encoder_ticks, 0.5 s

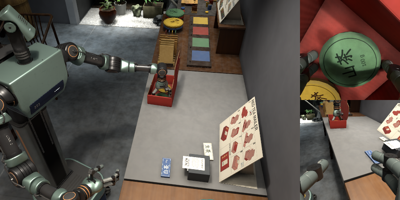R joints 28 16 77 88 -96 7, 565 -133 1028, 4 95 -31, 99 0 12, 69, tips 0 -44 146, 12 42 147, -12 42 146. L joints 24 47 49 43 -83 21, 449 644 820, 0 0 -100, -64 -77 0, 104, tips 0 62 146, 12 -59 147, -12 -61 147. Torso joints 750. Base. Camera 1055 -637 2054, -36 65 -67, 88 47 -1
2371,2233,2925,3047,954,2133,69,0,-44,146,12,42,147,-12,42,146,2316,2587,2601,2536,1100,2288,104,0,62,146,12,-59,147,-12,-61,147,750,0,0,2048

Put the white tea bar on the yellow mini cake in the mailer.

2371,2233,2925,3047,954,2133,69,0,-44,146,12,42,147,-12,43,146,2288,2673,2753,2619,981,2361,104,0,62,146,12,-60,147,-12,-59,147,750,0,0,2048
